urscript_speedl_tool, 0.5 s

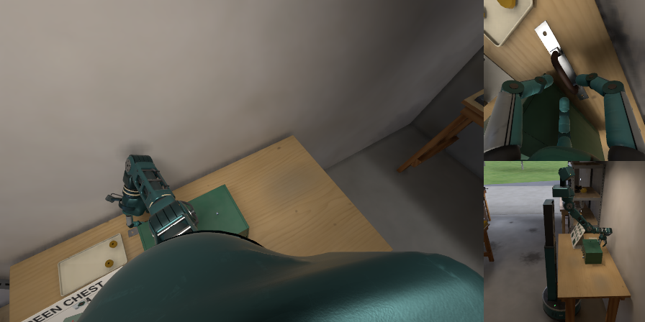R -341 801 267, 6 99 -13, 60 7 80, 44, tips 0 -30 152, 26 15 153, -26 15 152. Base. Head -26 57. Camera 876, 0 84 54, 100 0 0

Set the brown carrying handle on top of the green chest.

speedl(in_tool([0.003, -0.001, 0.045, 0.00, 0.00, 0.00]), a=5)
rq_move(179)
set_thumb([0.000, 0.000, 0.000])
set_index([0.000, 0.000, 0.000])
set_middle([0.000, 0.000, 0.000])
set_base([0.000, 0.000, 0.000])
set_head([0.00, 0.00])
